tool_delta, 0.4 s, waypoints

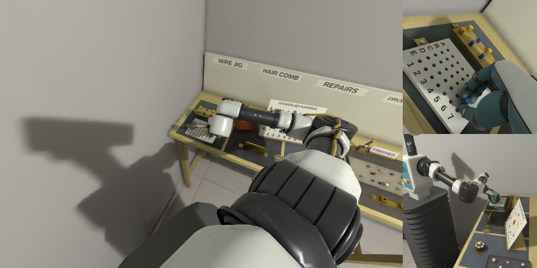R 62 557 462, -1 100 9, 2 -9 100, 7, tips 15 36 124, 25 58 125, 6 58 125, -10 40 62, -22 40 56. Base. Head -40 49. Camera 1436, 2 77 64, 100 -2 0

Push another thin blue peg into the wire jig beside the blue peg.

R500501495499500500506t500497501i500503500m500504501r500501503l500500503 E503500
